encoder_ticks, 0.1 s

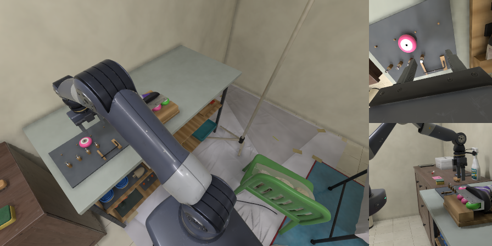R joints -20 56 55 0 69 6, 608 219 111, 1 -1 -100, 24 -97 2, 70. Torso joints 512. Base. Camera -5 143 720, 52 -36 -78, -55 -83 1
1823,2687,2675,2052,2828,2115,70,512,0,0,2048

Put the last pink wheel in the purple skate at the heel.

1779,2748,2588,2054,2850,2159,70,511,0,0,2048
